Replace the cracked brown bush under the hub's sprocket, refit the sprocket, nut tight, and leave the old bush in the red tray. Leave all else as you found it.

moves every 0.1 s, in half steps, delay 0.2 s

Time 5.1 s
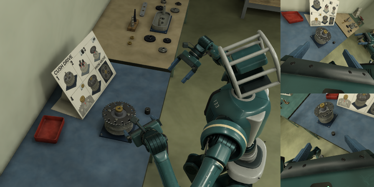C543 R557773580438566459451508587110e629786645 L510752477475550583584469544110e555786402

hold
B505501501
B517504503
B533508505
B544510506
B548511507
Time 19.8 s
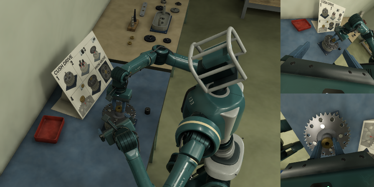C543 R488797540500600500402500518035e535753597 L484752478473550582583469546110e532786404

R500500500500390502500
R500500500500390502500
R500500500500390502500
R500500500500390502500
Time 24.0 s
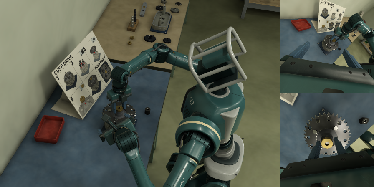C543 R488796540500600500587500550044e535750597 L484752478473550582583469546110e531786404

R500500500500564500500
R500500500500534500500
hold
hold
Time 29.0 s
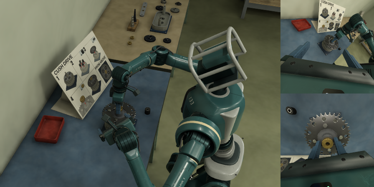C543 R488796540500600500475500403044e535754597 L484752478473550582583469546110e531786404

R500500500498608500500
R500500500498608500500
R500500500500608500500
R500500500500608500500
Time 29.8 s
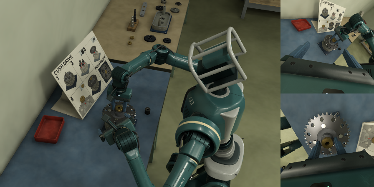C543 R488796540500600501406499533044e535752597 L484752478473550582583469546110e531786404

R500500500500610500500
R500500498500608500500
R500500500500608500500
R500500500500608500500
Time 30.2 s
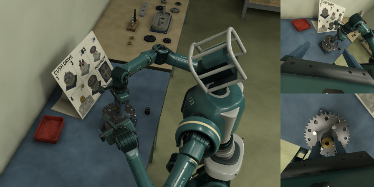C543 R488796540500600500461500592044e535752597 L484752478473550582583469546110e531786404

R500500500500610500500
R500500500500610500500
R500500500500608498500
R500500500498610498500
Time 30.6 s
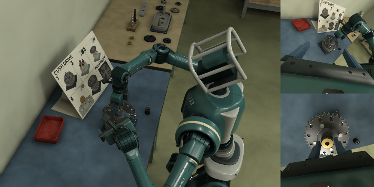C543 R488796540500600500542500591044e535751597 L484752478473550582583469546110e531786404

R500500500498608500500
R500498500500604500500
R500500500500586500500
R500500500500564500500
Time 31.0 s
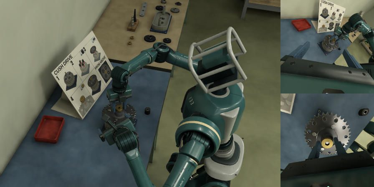C543 R488796540500600499595500531044e535749597 L484752478473550582583469546110e531786404

R500500500500534498500
hold
hold
R500500500500500500460
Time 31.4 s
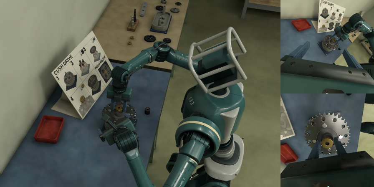C543 R488796540500600500598500482044e536748597 L484752478473550582583469546110e531786404

R500500500500500500460
R500500500500500500460
R500500500500500500465
R500500500500494500500
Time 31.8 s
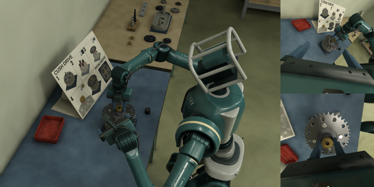C543 R487796540500600500598500482035e536748597 L484752478473550582583469546110e531786404

R500500500500458500500
R500500500500420500500
R500500500500400502500
R500500500500394502500
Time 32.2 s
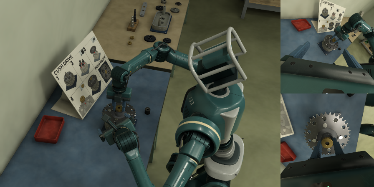C543 R488796540501600500600499495034e536748597 L484752478473550582583469546110e531786404

R500500500500392502500
R500500500500390502500
R500500500500390502500
R500500500500390502500
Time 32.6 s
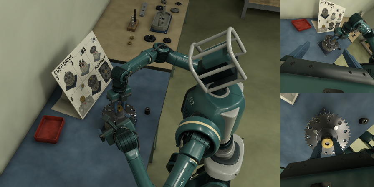C543 R488796540501600500574499567034e535750597 L484752478473550582583469546110e531786404

R500500500500390502500
R500500500500390502500
R500500500500390500500
R500500500500388500500
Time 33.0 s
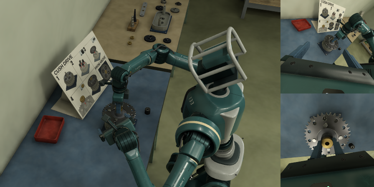C543 R488796540500600501500499600034e535751597 L484752478473550582583469546110e531786404

R500500500500390500500
R500500500500390500500
R500500500500390502500
R500500500500390502500
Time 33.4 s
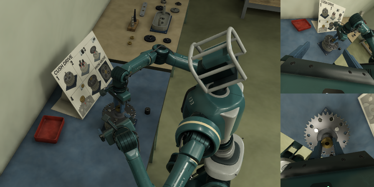C543 R488796540500600501426500567034e535752597 L484752478473550582583469546110e531786404

R500500498500390502500
R500500498500390502500
R500498498500390502500
R500498500500388502500
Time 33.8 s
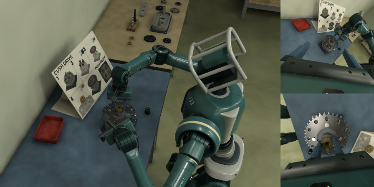C543 R488796540500600500400500490034e535753597 L484752478473550582583469546110e531786404

R500496500500390502500
R500496500500390502500
R500494500500390502500
R500494500498390502500
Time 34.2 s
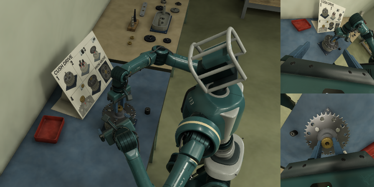C543 R487796540500600500441500420034e535754597 L484752478473550582583469546110e531786404

R500496500500394500500
R500498500500406500500
R500498500500444500500
R500498500500482500500
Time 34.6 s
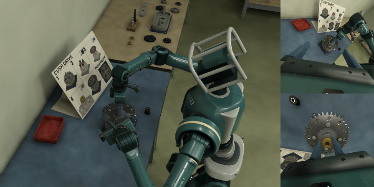C543 R487795540500600499518499402034e535754597 L484752478473550582583469546110e531786404

R500500500
hold
R500498500
R500484500
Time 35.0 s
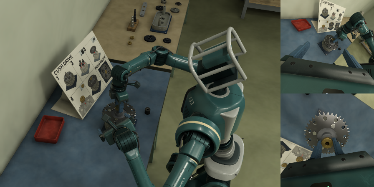C543 R487795540500600499542499409034e535754597 L484752478473550582583469546110e531786404

R501472504500502500500
R499474525500514500500
R496484548500530500500e516478535
R495492561500536500500e520476543
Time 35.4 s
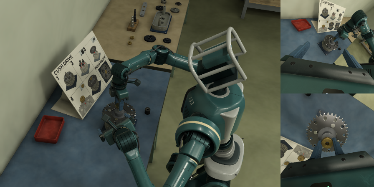C543 R488791540500600499541499409034e535752597 L484752478473550582583469546110e531786404

R495498561500536500500e517488539
R497502560500536500500e514502538
R495500561500538500500
R495500561500538500500
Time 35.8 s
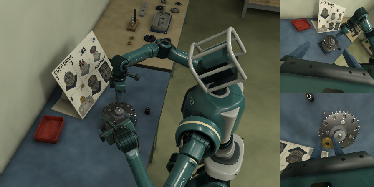C543 R486790553500600499515499401034e538749605 L484752478473550582583469546110e531786404

R497502560502538500500
R497502560502536500500
R495502561500536500500
R495506561500538500500
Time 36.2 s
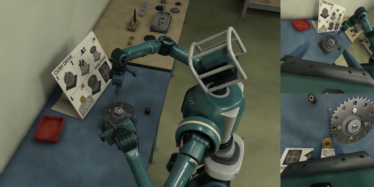C543 R485790567500600500486500401034e542750613 L484752478473550582583469546110e531786404

R496510556500538500500
R497516550500536500500
R496522546500536500500
R496530540500538500500
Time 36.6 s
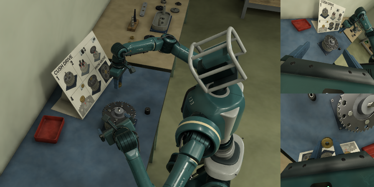C543 R484792579499600500458500409034e546751620 L484752478473550582583469546110e531786404

R497538531500536500500
R497550525500536500500
R500562518500538500500
R500572508500538500500
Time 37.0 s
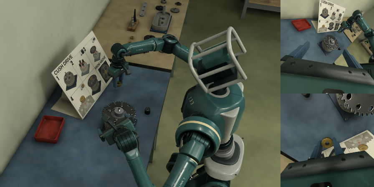C543 R484799588500600500435500424034e549754624 L484752478473550582583469546110e531786404

R498580502500536500500
R500584500500536498500
R500578500500534500500
R500560500500526500500
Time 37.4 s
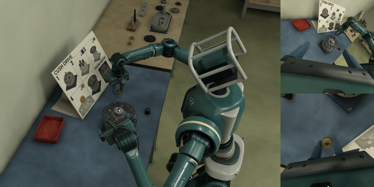C543 R484816589500600500416500446034e549761626 L484752478473550582583469546110e532786404

R500540500500516500500
R500520500500508500500
hold
hold
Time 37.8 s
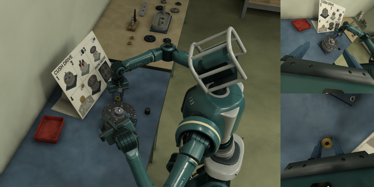C543 R484828590501600501408501462034e549768625 L484752478473550582583469546110e531786404

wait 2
R500500498
R500504498
R500510500
R500512500
R500510500
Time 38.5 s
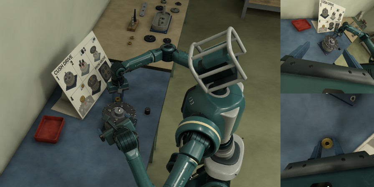C543 R484829589501600500408501462034e549769625 L484752478473550582583469546110e531786404

R500500500
hold
hold
hold
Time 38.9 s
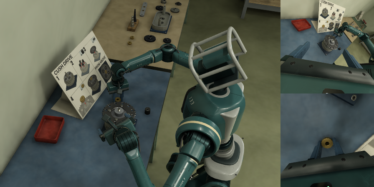C543 R484829589501600500408501462034e549769625 L484752478473550582583469546110e532786404

hold
hold
R502500500500500500514
hold
hold
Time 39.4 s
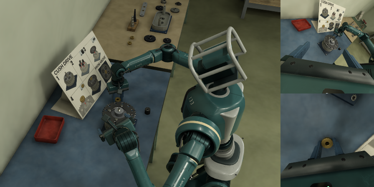C543 R484829589501600500408501462035e549769625 L484752478473550582583469546110e531786404

hold
R498494500
R500480500
R500460500498506500500
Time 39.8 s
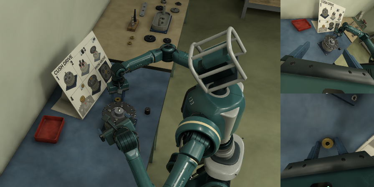C543 R484829589501600500408501462048e549769625 L484752478473550582583469546110e531786404

R500442500495514503500
R500430498489520505500
R499424496487526505500
R499426496485530505500
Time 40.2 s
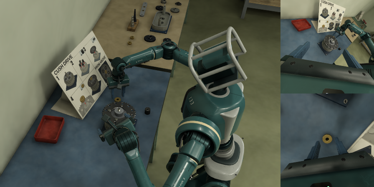C543 R484819589499600497405498468048e550766626 L484752478473550582583469546110e531786404

R497428497485532505500
R497432495485532505500
R500438490485530505500
R500446484485530505500
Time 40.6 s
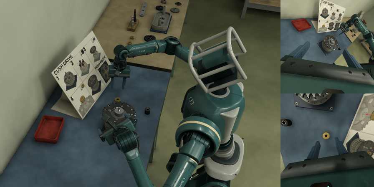C543 R483803588493599487401492492048e553760629 L484752478473550582583469546110e531786404

R501454477485530505500
R502462471485532505500
R503472467485532505500
R504480460485530505503
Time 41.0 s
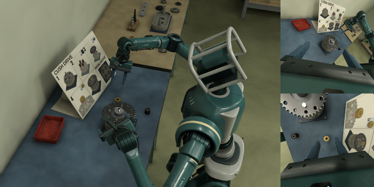C543 R483792584484596479402488516048e555757632 L484752478473550582583469546110e531786404

R504486454485530505500
R505492450485530505504
R506498445485530505500
R506502443485532505500
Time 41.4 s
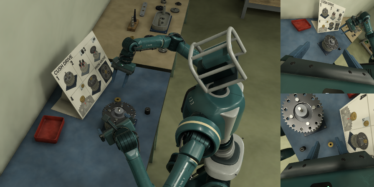C543 R484787575475593473409487540052e557756633 L484752478473550582583469546110e531786404

R506506441485532505500
R506506443485530505500
R507506441485530505500e492498493
R508504443483532506504
